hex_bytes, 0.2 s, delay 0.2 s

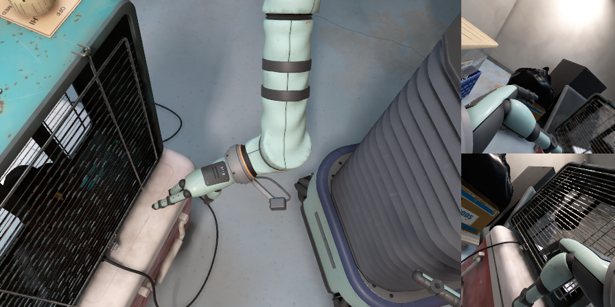R -39 671 209, -44 89 -13, -85 -46 -25, 61, tips 13 -11 103, 13 89 104, 5 37 63. L 222 442 9, -95 12 29, 28 -12 95, 81, tips 13 10 103, 18 -89 104, 3 -89 105. Camera 1117, 6 91 41, 100 -7 0

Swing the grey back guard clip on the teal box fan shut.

8008008008008008003F7800800800800800800800800800800800800800800800000800800800800800800800800800
